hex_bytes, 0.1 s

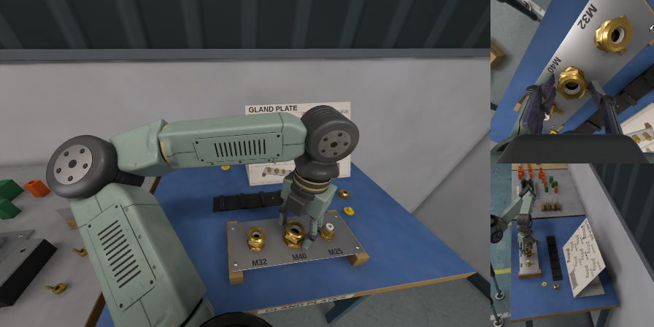R 121 353 227, 0 100 0, -71 0 71, 59. Base. Camera 1323, 0 58 81, 100 0 0

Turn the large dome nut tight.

8008008007FE80056A82D800800800
